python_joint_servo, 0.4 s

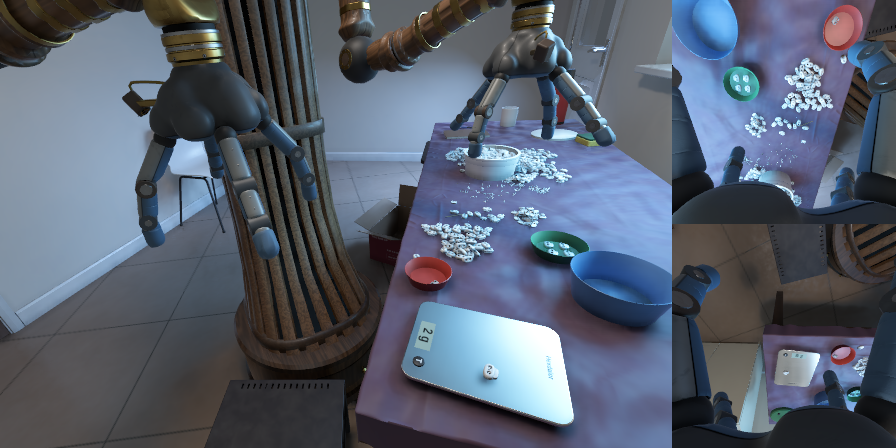R joints 66 43 -101 110 42 -98 -46, 551 -221 269, 0 0 -100, -3 100 0, 190, tips 0 -105 179, 145 0 159, 0 105 179, -145 0 159. L joints -45 9 59 110 -4 -111 77, 568 299 269, 6 -4 -100, 4 -100 4, 190, tips 0 105 179, 145 0 158, 0 -105 179, -144 0 159. Torso joints 603. Camera 968 -260 446, -81 35 -48, 44 89 -9
right.servo_j([1.150, 0.744, -1.754, 1.926, 0.740, -1.711, -0.807])
right.gripper.move(0.190)
right.move_thumb(0.000, -0.105, 0.179)
right.move_index(0.145, 0.000, 0.159)
right.move_middle(0.000, 0.105, 0.179)
right.move_ring(-0.145, 0.000, 0.159)
left.servo_j([-0.782, 0.153, 1.025, 1.915, -0.078, -1.940, 1.340])
left.gripper.move(0.190)
left.move_thumb(0.000, 0.105, 0.179)
left.move_index(0.145, 0.000, 0.158)
left.move_middle(0.000, -0.105, 0.179)
left.move_ring(-0.144, 0.000, 0.159)
torso.move(0.603)

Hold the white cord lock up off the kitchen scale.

right.servo_j([0.950, 0.778, -1.637, 1.840, 0.786, -1.716, -0.851])
right.gripper.move(0.159)
right.move_thumb(0.000, -0.092, 0.179)
right.move_index(0.146, 0.000, 0.158)
right.move_middle(0.000, 0.086, 0.179)
right.move_ring(-0.146, 0.000, 0.158)
left.servo_j([-0.859, -0.005, 1.081, 1.989, 0.302, -1.807, 1.611])
left.gripper.move(0.160)
left.move_thumb(0.000, 0.092, 0.179)
left.move_index(0.146, 0.000, 0.158)
left.move_middle(0.000, -0.086, 0.179)
left.move_ring(-0.146, 0.000, 0.158)
